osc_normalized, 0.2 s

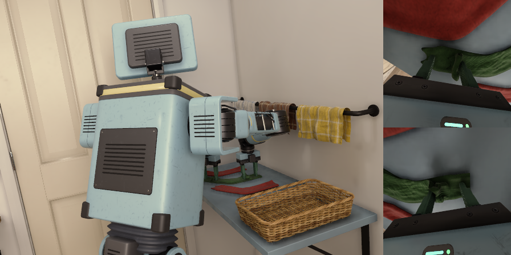R 570 -128 817, -2 1 -100, 77 -64 -2, 56. L 504 57 819, 1 1 -100, -11 -99 -1, 56. Base. Camera -815 -684 1352, 84 52 -17, 50 -85 -13

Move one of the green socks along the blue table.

[0.000, 0.000, 0.000, 0.000, 0.000, 0.000, -0.02, -0.001, 0.000, 0.014, 0.000, 0.000, 0.000, -0.02, 0.000, 0.000, 0.000]
